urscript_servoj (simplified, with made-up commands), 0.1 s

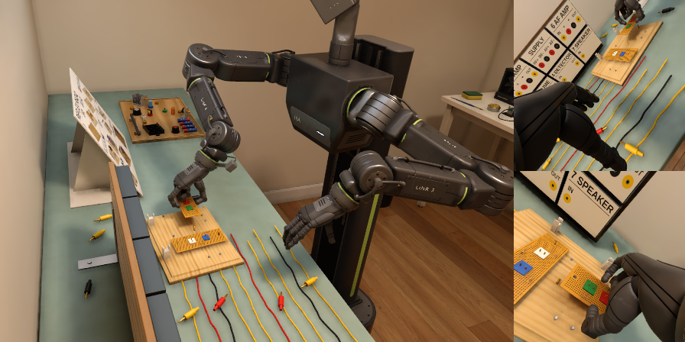R joints 99 8 -114 97 55 -68 108, 533 56 54, 3 7 -100, 100 -9 2, 25, tips 14 15 90, 14 65 92, 5 38 53, -9 36 47, -18 35 42. L joints 129 109 -124 131 83 -63 1, 378 362 116, 0 0 -100, -91 42 0, 81, tips 13 10 103, 18 -89 104, 3 -90 105, -11 -90 102, -24 -88 86. Torso joints 645. Base. Camera 883 915 679, -47 -74 -48, -86 50 8
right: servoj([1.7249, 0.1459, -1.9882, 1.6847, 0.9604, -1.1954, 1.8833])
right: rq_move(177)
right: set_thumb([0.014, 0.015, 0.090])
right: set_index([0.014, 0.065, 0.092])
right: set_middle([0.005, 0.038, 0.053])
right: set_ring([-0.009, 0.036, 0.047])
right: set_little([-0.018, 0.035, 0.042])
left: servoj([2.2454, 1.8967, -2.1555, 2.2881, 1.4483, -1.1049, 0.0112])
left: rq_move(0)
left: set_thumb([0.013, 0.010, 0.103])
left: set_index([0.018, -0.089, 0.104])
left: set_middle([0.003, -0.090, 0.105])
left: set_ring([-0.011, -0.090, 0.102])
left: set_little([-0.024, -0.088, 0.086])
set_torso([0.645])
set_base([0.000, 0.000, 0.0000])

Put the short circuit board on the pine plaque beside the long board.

right: servoj([1.6972, 0.1033, -1.9892, 1.6258, 0.9391, -1.1795, 1.8793])
right: rq_move(225)
right: set_thumb([0.014, 0.021, 0.089])
right: set_index([0.014, 0.060, 0.090])
right: set_ring([-0.009, 0.036, 0.046])
right: set_little([-0.018, 0.035, 0.043])
left: servoj([2.2450, 1.8972, -2.1564, 2.2894, 1.4475, -1.1036, 0.0121])
set_base([0.000, 0.000, 0.0003])
